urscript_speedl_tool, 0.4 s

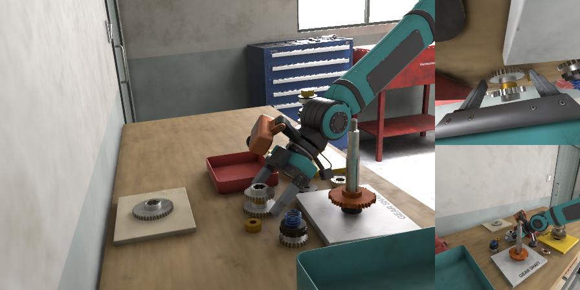R 66 384 757, -67 67 -32, 42 0 -91, 91. Camera 402, -3 32 95, 100 8 0

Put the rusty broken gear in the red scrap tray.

speedl(in_tool([0.043, 0.003, -0.214, -0.05, 0.00, -0.05]), a=5)
rq_move(17)
